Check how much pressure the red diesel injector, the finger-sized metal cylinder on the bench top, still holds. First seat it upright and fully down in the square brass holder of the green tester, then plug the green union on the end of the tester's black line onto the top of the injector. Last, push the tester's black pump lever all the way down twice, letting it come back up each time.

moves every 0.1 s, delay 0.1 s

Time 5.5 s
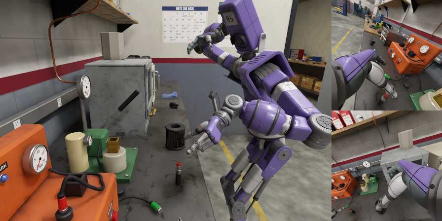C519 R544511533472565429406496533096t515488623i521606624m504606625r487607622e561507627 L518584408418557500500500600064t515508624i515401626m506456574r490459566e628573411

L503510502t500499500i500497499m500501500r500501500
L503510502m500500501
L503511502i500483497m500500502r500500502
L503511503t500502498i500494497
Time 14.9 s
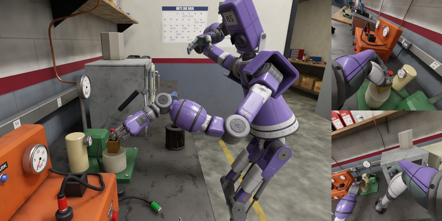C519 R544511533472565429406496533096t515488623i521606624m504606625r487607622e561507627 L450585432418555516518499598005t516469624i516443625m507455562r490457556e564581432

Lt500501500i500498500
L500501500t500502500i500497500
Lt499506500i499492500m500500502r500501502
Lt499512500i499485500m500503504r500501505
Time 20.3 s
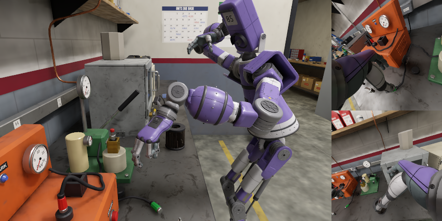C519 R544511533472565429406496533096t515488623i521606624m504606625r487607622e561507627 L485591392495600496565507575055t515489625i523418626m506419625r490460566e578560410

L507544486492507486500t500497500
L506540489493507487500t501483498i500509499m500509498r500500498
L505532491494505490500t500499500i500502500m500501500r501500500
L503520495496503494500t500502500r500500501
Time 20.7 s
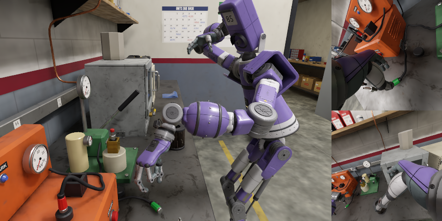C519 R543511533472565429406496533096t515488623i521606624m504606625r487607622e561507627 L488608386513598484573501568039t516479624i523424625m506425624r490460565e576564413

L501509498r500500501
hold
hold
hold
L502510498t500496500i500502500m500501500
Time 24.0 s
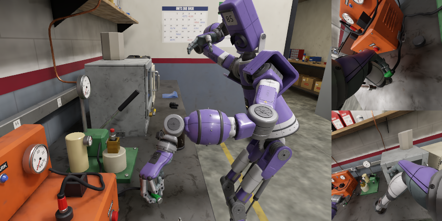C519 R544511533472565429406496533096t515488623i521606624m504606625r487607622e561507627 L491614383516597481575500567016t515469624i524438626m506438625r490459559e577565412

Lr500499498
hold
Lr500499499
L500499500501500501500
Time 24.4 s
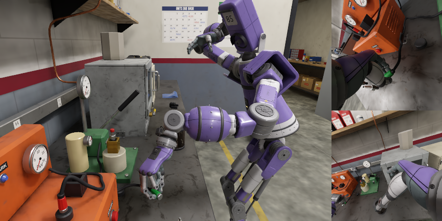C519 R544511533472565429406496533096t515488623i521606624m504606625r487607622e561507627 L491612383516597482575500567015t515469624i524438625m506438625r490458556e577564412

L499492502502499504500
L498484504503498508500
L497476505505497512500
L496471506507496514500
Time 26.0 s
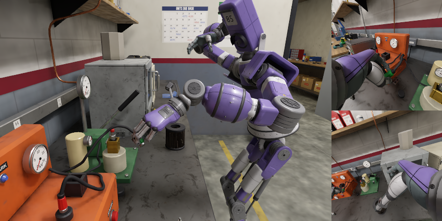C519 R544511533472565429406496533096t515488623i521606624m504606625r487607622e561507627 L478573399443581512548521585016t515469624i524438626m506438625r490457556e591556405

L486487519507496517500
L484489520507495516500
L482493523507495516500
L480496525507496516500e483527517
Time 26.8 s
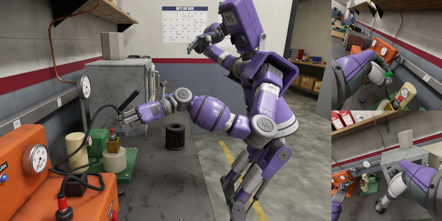C519 R544512533472565429406496533096t515488623i521606624m504606625r487607622e561507627 L461566420411542516526518595015t515469624i524438626m506438625r490457556e580576417

L476506529506496516500
L478509528506496515500
L486513519504497510500
L493516509502498505500
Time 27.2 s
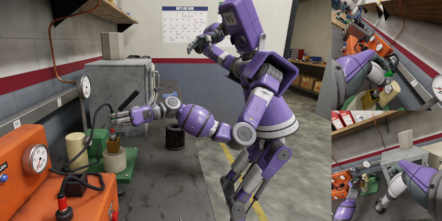C519 R543511533472565429406496533096t515488623i521606624m504606625r487607622e561507627 L451569431403521514517512598015t516469624i524438626m506439624r490457556e571588433

L498512502e501504505
hold
Lt500473489m500511496
hold
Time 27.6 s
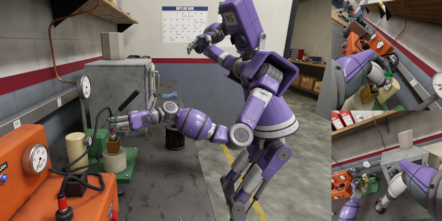C519 R544511533472565429406496533096t515488623i521606624m504606625r487607622e561507627 L450573433403519513516511598015t517469624i524438626m506439624r490457556e570591437

hold
L500500500499500501500
hold
L500501500t500467485i497518493m500514493
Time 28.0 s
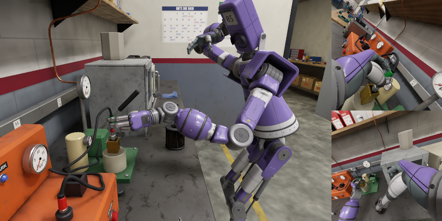C519 R544511533472565429406496533096t515488623i521606624m504606625r487607622e561507627 L450573433403518513515512598015t516469624i524438626m506439625r490457556e570591437

L500502499t501465484i497519493m499515493
L500504499t501465483i497519492m499515493
L500504499
L500505500
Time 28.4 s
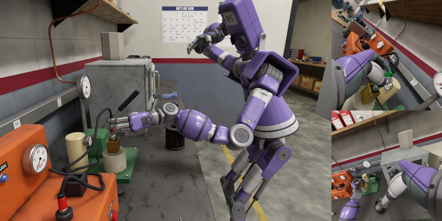C519 R544511533472565429406496533096t515488623i521606624m504606625r487607622e561507627 L450574432403518513516512598015t516469624i524438626m506439624r490457556e570592437

L500505501
L500505502
L500507503
L500509504
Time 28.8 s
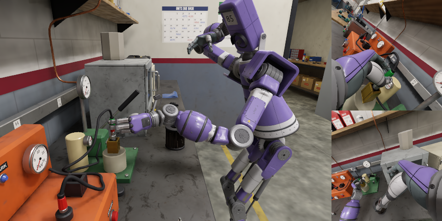C519 R544511533472565429406496533096t515488623i521606624m504606625r487607622e561507627 L450575433402518513515512598015t517468624i524438626m506439625r490457556e571592438

L500511505
L500513505t499466484i496520492
L499515504
L498516504t502467484i496520492m499517492
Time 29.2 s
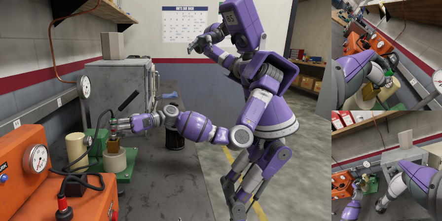C519 R544511534472565429406496533096t515488623i521606624m504606625r487607622e561507627 L451575434402516513515513598015t518467624i525436626m507438625r490457556e571593439

L498518505
L498519505
L498518505
L498518504
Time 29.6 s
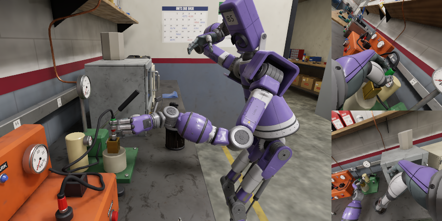C519 R544511534472565429406496533096t515488623i521606624m504606625r487607622e561507627 L451576435402516512515514598015t521465623i525435626m509436625r490457556e571594440

hold
L497515503
L497510500
L496505498
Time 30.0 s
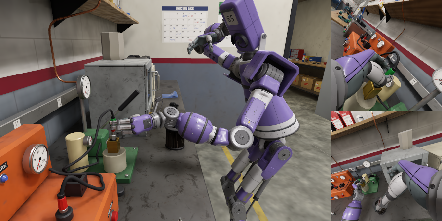C519 R544511534472565429406496533096t515488623i521606624m504606625r487607622e561507627 L451577435402516512515514598015t521465623i525435626m509436625r490457556e572595440

L496500496
L498496495e498493493
L499493497
L500492499
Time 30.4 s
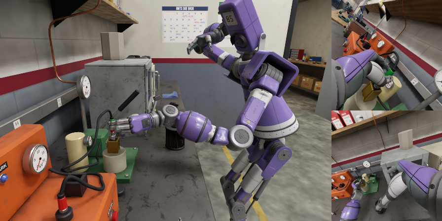C519 R543511533472565429406496533096t515488623i521606624m504606625r487607622e561507627 L450576433403519513515513598014t520467623i524436626m508438625r490457556e571593438

hold
Lt501467484m498516493
hold
hold
L500502500t503456473i496527488m498522488
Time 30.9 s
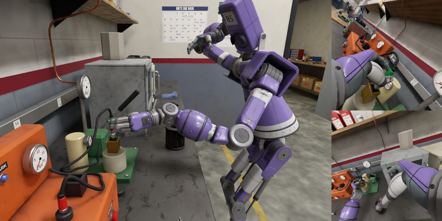C519 R544511533472565429406496533096t515488623i521606624m504606625r487607622e561507627 L450574433403518513515512598014t520467623i524436626m507438625r490457556e571592438

L500504500t504454470i496528487m498524487
L500505500t504453469i496529487
L500506500t503462479i497522491m499518491
Lt501486496i500508498m500507498
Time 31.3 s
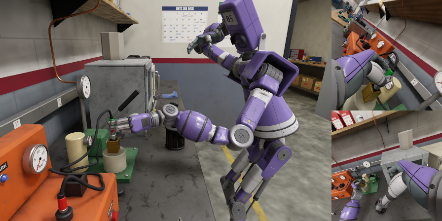C519 R544511533472565429406496533096t515488623i521606624m504606625r487607622e561507627 L450575433403518513515513598014t519466623i522436626m505438624r490457556e571592438

Lt500501500i501500500m501500500
L499502501501500499500t501501500i501499500m502499500
L499502500t500501500i501498500m501498500
Lt500501500i500498500m500498500
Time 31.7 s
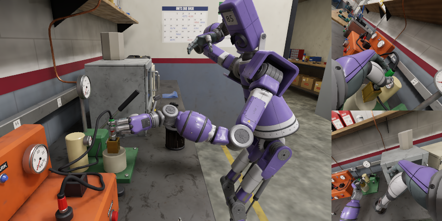C519 R544511533472565429406496533096t515488623i521606624m504606625r487607622e561507627 L450576433403519513516512598019t520469624i523434626m506437625r490457556e571593438

Lt499506500i500495500m500494500r500501501
Lt497513500i500491499m500488500r500501505
Lt496512500i501491499r500502506
Lr500502506
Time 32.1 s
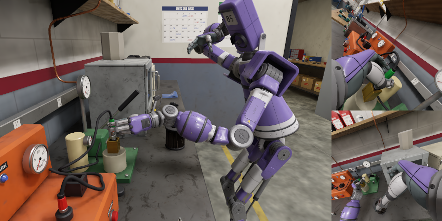C519 R544511533472565429406496533096t515488623i521606624m504606625r487607622e561507627 L450576433403519513516512598035t518478624i523427626m506428625r490458559e571593438

Li500498500r500501505
Lt499501500
L501500500t499502500i500498500m500497500
L506498499t499503500r500500501
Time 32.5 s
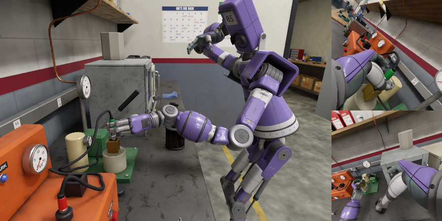C519 R544511533472565429406496533096t515488623i521606624m504606625r487607622e561507627 L450576433403519513516512598044t516483624i523423625m506424625r490460565e571593438

L512496498i500497500
L516494498t500504500i500496500m500496500
L517493498i500497500m500497500
L519490498t500505500i500495500m500495500
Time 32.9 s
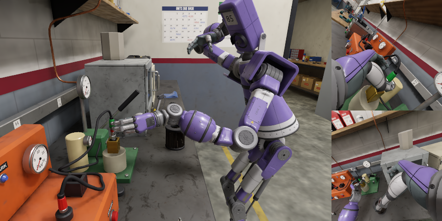C519 R544511533472565429406496533096t515488623i521606624m504606625r487607622e561507627 L455574432403519513515512598052t515487624i524419625m506419625r490460566e574593436

L520487498t500502500i500498500m500498500e515496485
L521485498499501499500t500506500i500495500m500495500
L520485499497502498500t500502500i500498500m500498500
L518484502494505496500t500507500i500494500m500494500
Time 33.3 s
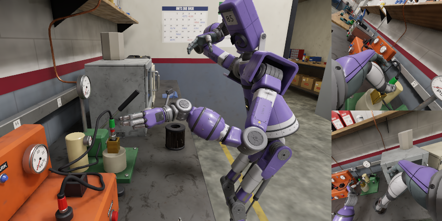C519 R544511533472565429406496533096t515488623i521606624m504606625r487607622e561507627 L464569431403520514516513598062t515492624i524415625m506415625r490460566e580592430

L515483505491508493500t500502500i500498500m500498500
L511484508490509492500t500506500i500494500m500494500
L508487509489510491500t500502500i500498500m500498500
L506488509488510490500t500506500i500494500m500494500
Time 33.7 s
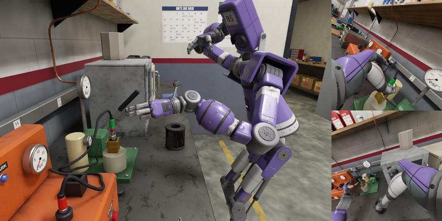C519 R544511533472565429406496533096t515488623i521606624m504606625r487607622e561507627 L470562434407531521529523593072t515497624i524409625m506410625r490460566e585585421

L506488509488510490500t500502500i500499500m500498500e504468478
L505489510488511491500t500505500i500495500m500495500
L503489510488511491500t500502500i500498500m500498500
L502490512488511490500t500504500i500496500m500496500
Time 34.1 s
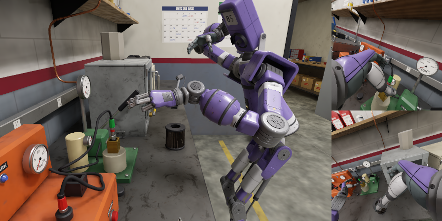C519 R544511533472565429406496533096t515488623i521606624m504606625r487607622e561507627 L473558438417548527547534582081t515501624i524405625m506405625r490460566e587572412

L501491513488510490500t500502500i500498500
L500492514488510491500t500504500i500496500m500496500
L499493515488510491500t500502500i500498500m500498500
L497494516489510490500t500503500i500497500m500497500
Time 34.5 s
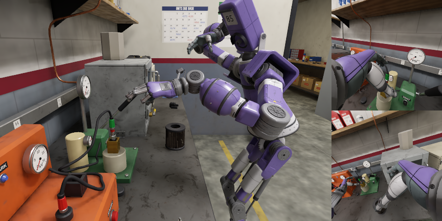C519 R544511533472565429406496533096t515488623i521606624m504606625r487607622e561507627 L474555444429564529563540566089t515505624i524401625m506401625r490460566e584564409

L495495518489510490500
L493496520488510491500t500502500i500498500m500497500
L492497521488510491500t500502500
L491499523488510491500i500499500m500498501
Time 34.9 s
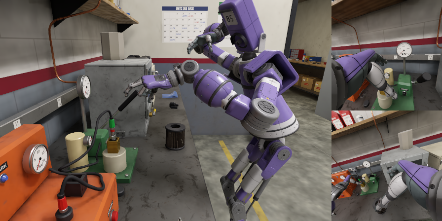C519 R544511533472565429406496533096t515488623i521606624m504606625r487607622e561507627 L472554452443578525577541549095t515508624i524398625m506398625r490460566e576560412

L489500526488511490500t501502500i500498500m500498501
L487501528489510490500m500498500
L486501529488510491500
L485502530488510491500t500501500
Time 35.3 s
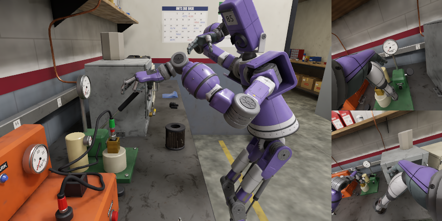C519 R544511533472565429406496533096t515488623i521606624m504606625r487607622e561507627 L468554463458589518589536529096t516510624i524397625m507396626r490460566e563558419

L485503530489510491500i500497499m500498500
L484503531489510491500e472486526
L485503529489509492500t500501500i500497499
L488502524490508493500
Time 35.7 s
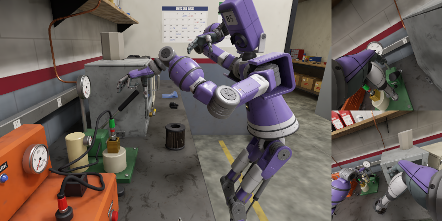C519 R544511533472565429406496533096t515488623i521606624m504606625r487607622e561507627 L462556476473596507596527509096t515511623i524395625m507394625r490460566e551553430

L491502518493506495500
L495501509497503497500
L498501503499501499500
L500500500
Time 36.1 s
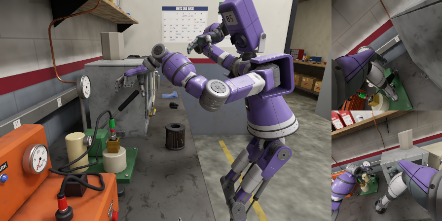C519 R543511533472565429406496533096t515488623i521606624m504606625r487607622e561507627 L459556482480598500598520500096t515512623i524394624m507394625r490460566e544549438

hold
hold
Lt517489503i500493497m500497500r500500501
Lt548461497i501480490m499488497r500501516
Lt558432479i502471482m499472492r497475547
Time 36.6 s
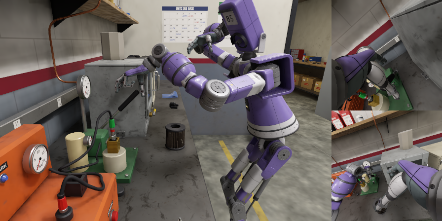C519 R544511533472565429406496533096t515488623i521606624m504606625r487607622e561507627 L459556482479598500598521500096t526506625i524391623m507392625r490460567e544549438

Lt536414459i503470476m498465484r493424547
Lt495421455m498472484r493403516
Lm499482485r496422482
Lt480478488m500490491
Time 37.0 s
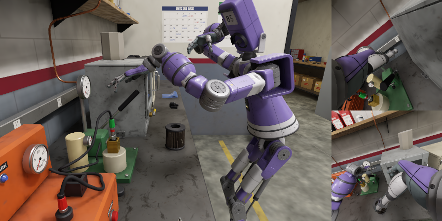C519 R544511533472565429406496533096t515488623i521606624m504606625r487607622e561507627 L459556482479598500598521500036t571409581i527361602m504354609r483377614e544549438

Lt490494498m500495495
L500502500t495498499
L500511500t498499499r500499499
L500521500
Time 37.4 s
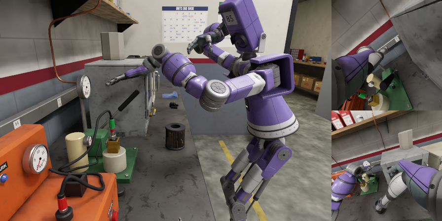C519 R544511533472565429406496533096t515488623i521606624m504606625r487607622e561507627 L459557482479598500598521500028t555396575i527360601m504347602r483356598e544550438

L500528500
L500531500
L500528500
L500524500
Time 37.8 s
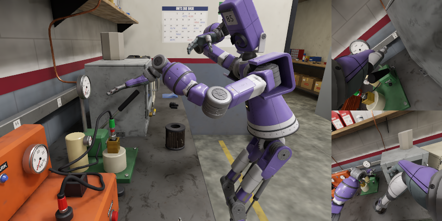C519 R544511533472565429406496533096t515488623i521606624m504606625r487607622e561507627 L459569482479598500598521500028t556396574i527360601m504347602r483355597e546555437

L500517500
L501513500500500501500i500497496
L507516500500500503500
L513525499500500505500e516514485
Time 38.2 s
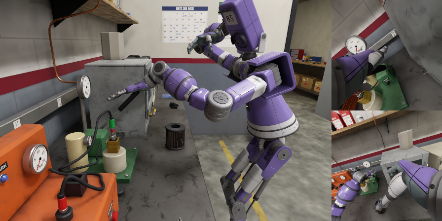C519 R544511534472565429406495533096t515488623i521606624m504606625r487607622e561507627 L459574482478598500598522500028t556396574i527360601m504347602r483355597e548559436

L516531499500500507500
L516534499500500509500
L515536500500500510500
L514538500501500510500
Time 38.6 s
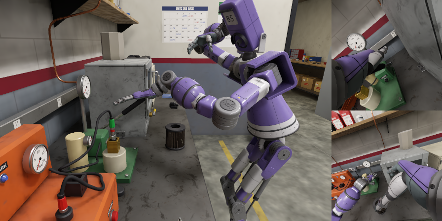C519 R544512534472565429406496533096t515488623i521606624m504606625r487607622e561507627 L465582482468595500595532499028t556396574i526360601m504347602r483355597e554564431

L513539500501500509500
L511539500500500509500
L509538500500500509500
L508537500501500509500
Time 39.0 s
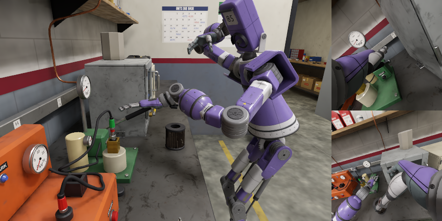C519 R544511534472565429406496533096t515488623i521606624m504606625r487607622e561507627 L470591482458591500591542499028t556396574i526360601m504347602r483355597e562571427

L507536500501499508500
L506536500501499508500
L504534499501499508500e517518500
L503533499500499508500
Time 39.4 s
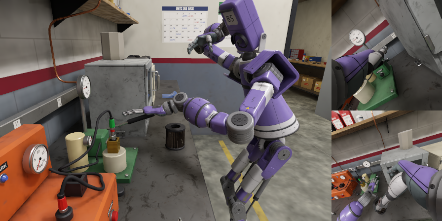C519 R544511534472565429406496533096t515488623i521606624m504606625r487607622e561507627 L472599482452588500588548499028t556396574i526360601m504347602r483355597e567576426

L503532499500499508500
L503532500501500508500
L502530500501500508500
L501529500501499507500
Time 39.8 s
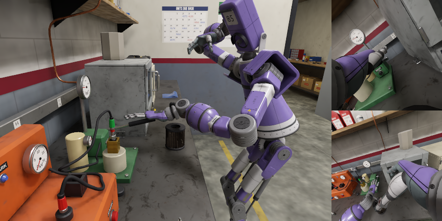C519 R544511534472565429406496533096t515488623i521606624m504606625r487607622e561507627 L473603482448585500585552498028t556396574i526360601m504347602r483355597e570579425

L501529499501499507500
L501529499501499508500
hold
L501524500
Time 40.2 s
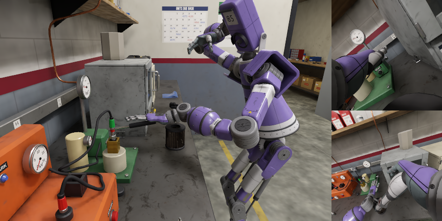C519 R544511534472565429406496533096t515488623i521606624m504606625r487607622e561507627 L473606482445583499583555498028t556396574i526360601m504347602r483355597e571581426

hold
hold
L499511500503499501500
L497498500503499497500
L493487499503498495500
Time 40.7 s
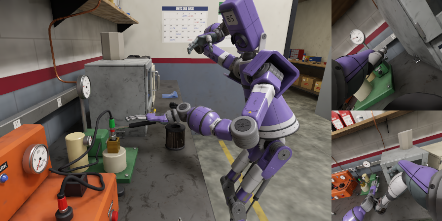C519 R544511534472565429406496533096t515488623i521606624m504606625r487607622e561507627 L473604482447585499585553498028t556396574i526360601m504347602r483355597e571580426

L490481499502498495500e485486502
L487479499501499494500
L485479499501499493500
L483480498501499493500
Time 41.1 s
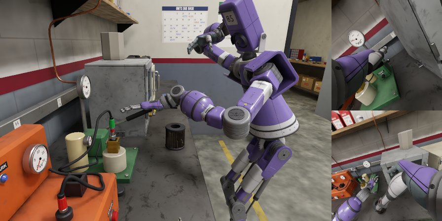C519 R544511534472565429406496533096t515488623i521606624m504606625r487607622e561507627 L470590482461592500592539499028t556396574i526360601m504347602r483355597e561570426

L481479499501499493500
L481482499501499493500
L483485499501499494500
L488490499500499497500
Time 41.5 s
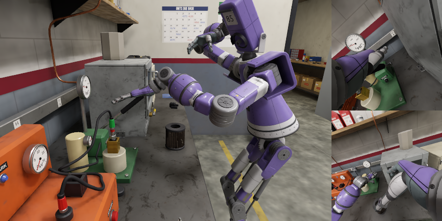C519 R544511534472565429406496533096t515488623i521606624m504606625r487607622e561507627 L463577482476597500597524499028t556396574i526359601m504347602r483355597e551561433

L494495499500500500500
L499499499501500502500
L500500499
L500505500
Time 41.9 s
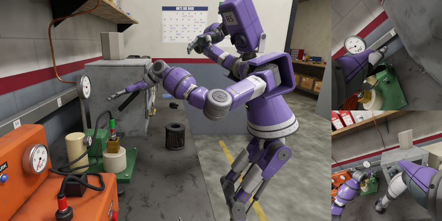C519 R544511533472565429406495533096t515488623i521606624m504606625r487607622e561507627 L460573482480598500598520499028t556396574i526359601m504347602r483355597e547558436

L501509500
L506516499500500503500
L512525499500499506500
L516531499500499508500e521519483
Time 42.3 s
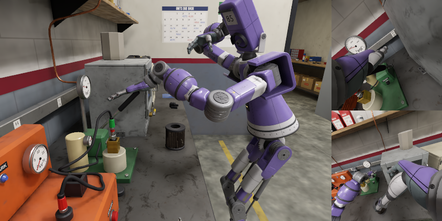C519 R544511534472565429406495533096t515488623i521606624m504606625r487607622e561507627 L460575482478597500597522499028t556396574i526359601m504347602r483355597e549559435

L517535499500500509500
L516537500500500509500
L515539500501500510500
L513539500501500510500
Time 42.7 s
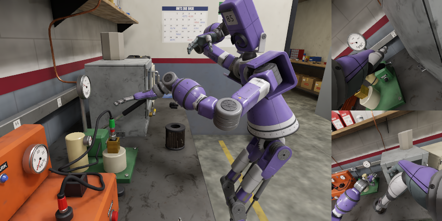C519 R544511534472565429406496533096t515488623i521606624m504606625r487607622e561507627 L466583482467594499594533500028t556396574i526359601m504347602r483355597e556566429

L511539500500500509500
L509538500500500509500i500497496
L508538500501500509500
L507537500501500508500
